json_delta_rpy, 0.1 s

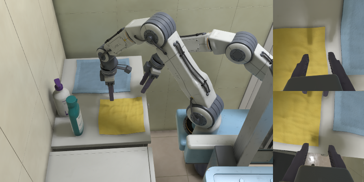R 540 401 77, -6 39 -92, 100 8 -2, 42. L 508 543 60, -3 -1 -100, 100 6 -3, 41. Camera -374 423 1049, 67 1 -74, 0 -100 0

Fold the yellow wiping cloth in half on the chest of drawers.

{"right": {"position": {"x": -2.5, "y": 5.5, "z": -3.9}, "rotation": {"roll": 0.3, "pitch": 0.2, "yaw": 0.6}}, "left": {"position": {"x": 0.7, "y": 0.8, "z": -0.4}, "rotation": {"roll": 0.1, "pitch": 0.0, "yaw": 0.0}}}
